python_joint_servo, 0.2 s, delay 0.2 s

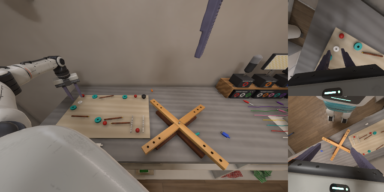R joints 149 1 -110 62 150 -105 58, 372 7 474, 0 0 -100, 0 100 0, 128. L joints 80 89 -91 49 97 -82 -149, 287 761 70, 0 1 -100, 95 -31 0, 45. Torso joints 350. Base. Head 36 40. Camera 139 49 528, 62 44 -64, 58 -81 0
right.servo_j([2.604, 0.025, -1.914, 1.089, 2.610, -1.837, 1.020])
right.gripper.move(0.128)
left.servo_j([1.401, 1.554, -1.588, 0.854, 1.688, -1.424, -2.597])
left.gripper.move(0.045)
torso.move(0.350)
base.move(0.000, 0.000, 0.000)
head.move(0.620, 0.700)

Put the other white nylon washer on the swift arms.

left.servo_j([1.318, 1.526, -1.636, 0.826, 1.778, -1.327, -2.613])
